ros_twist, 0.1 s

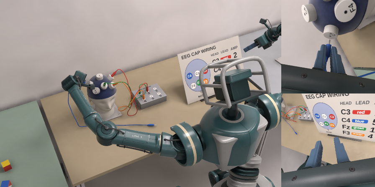R 371 -369 1124, 53 45 -71, 42 -87 -24, 27. L 640 452 1033, 67 -42 -61, -25 64 -73, 11. Base. Camera -714 753 2116, 69 -32 -66, -45 -89 -3

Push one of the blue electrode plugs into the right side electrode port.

right_twist: {linear: {x: 0.000, y: 0.000, z: 0.000}, angular: {x: 0.00, y: 0.00, z: 0.00}}
right_gripper: {position: 0.027}
left_twist: {linear: {x: 0.000, y: 0.000, z: 0.000}, angular: {x: 0.00, y: 0.00, z: 0.00}}
left_gripper: {position: 0.000}
cmd_vel: {linear: {x: 0.000, y: 0.000}, angular: {z: 0.00}}
